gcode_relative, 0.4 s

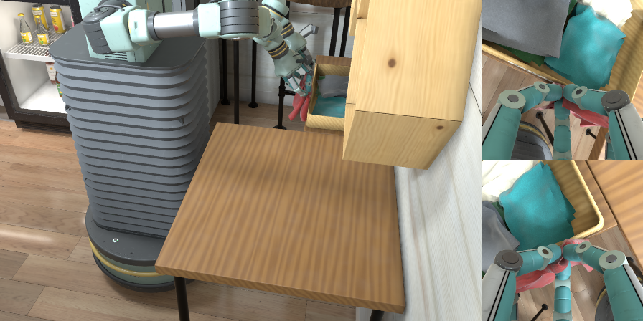R 557 27 100, 53 9 -84, -72 -47 -51, 3, tips 0 -10 145, 8 3 144, -8 4 144. L 558 135 101, 53 -9 -84, 72 -47 51, 2, tips 0 9 145, 8 -4 144, -7 -5 144. Base. Camera 626 -1296 846, -16 77 -62, 98 20 0

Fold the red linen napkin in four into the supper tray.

T1 G91 G1 X0.0 Y0.0 Z0.0 A0.0 B0.0 C0.0 S0.0
T2 G91 G1 X0.4 Y-0.4 Z-0.6 A0.2 B-0.4 C-0.1 S0.0
